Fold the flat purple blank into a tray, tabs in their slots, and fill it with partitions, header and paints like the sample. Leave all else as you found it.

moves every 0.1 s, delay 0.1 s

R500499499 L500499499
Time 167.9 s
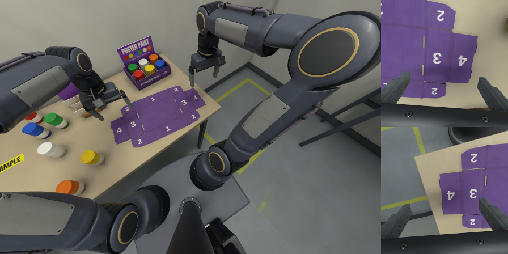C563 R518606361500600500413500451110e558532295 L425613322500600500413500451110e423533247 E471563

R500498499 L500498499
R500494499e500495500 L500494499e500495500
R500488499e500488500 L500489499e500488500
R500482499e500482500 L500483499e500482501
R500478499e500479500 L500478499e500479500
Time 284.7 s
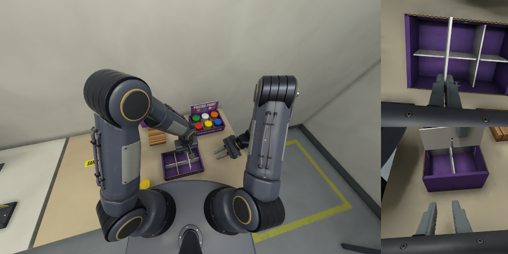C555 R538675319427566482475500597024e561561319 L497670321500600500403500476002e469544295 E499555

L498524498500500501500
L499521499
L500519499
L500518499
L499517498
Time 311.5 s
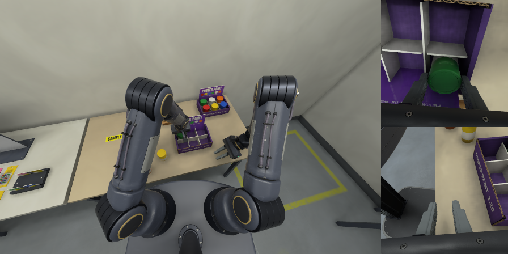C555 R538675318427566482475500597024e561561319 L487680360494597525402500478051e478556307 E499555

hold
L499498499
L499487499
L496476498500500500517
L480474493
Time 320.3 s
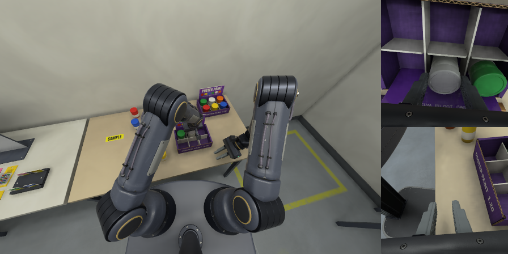C555 R538675318427566482475500597024e561561319 L504680364494596526403500477051e486561307 E499555

L499500498500500500510
L499500498500500500508
hold
L499500499
hold
hold
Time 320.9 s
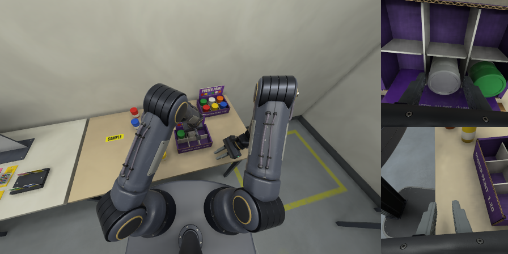C555 R538675318427566482475500597024e561561319 L504680364494596526403500477059e486561307 E499555

R495499498501496499540 L499492499
R487499496504490498540 L499479499
R477498493507482496540 L488469496
R469498490509475493540 L469467491
R463498490511470492534 L452470486
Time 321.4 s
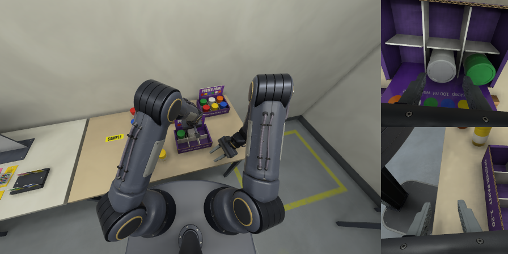C555 R530675316437572471454494588056e552557316 L498670362494596526403500477059e479553302 E499555

R460498490512468492500 L442474483
R462498490512468492500e449488478 L439477483
R462497491512468492500 L439478484
R463497492511468492500 L439479488
R463497493511468492500 L438479494
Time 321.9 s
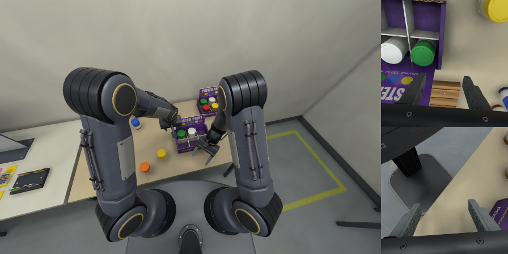C555 R511674312469586460412490546076e527551304 L468658355494596526403500478059e456540293 E499555

R463498493511468492500 L439479502
R462498494512467492500 L438478508
R462497495512467494500 L439478512
R462497495512468498500e468502466 L441479513
R460496495512468503500e477500471 L447480512
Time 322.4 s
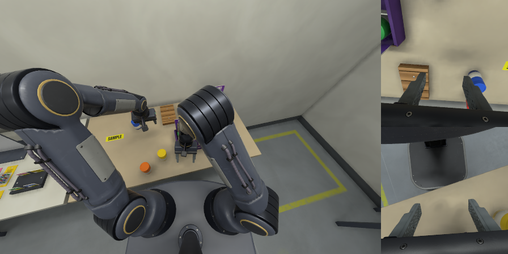C555 R492673310501596471401497488076e507551287 L437647359494596526403500477059e436538286 E499555

R459497495511468507500e488499479 L458484508
R458496495510468510500e495498487 L474490505
R459496495509469511500e497499490 L490496502
R457495495509468511500e496499492
R458496495509468511500e496501495
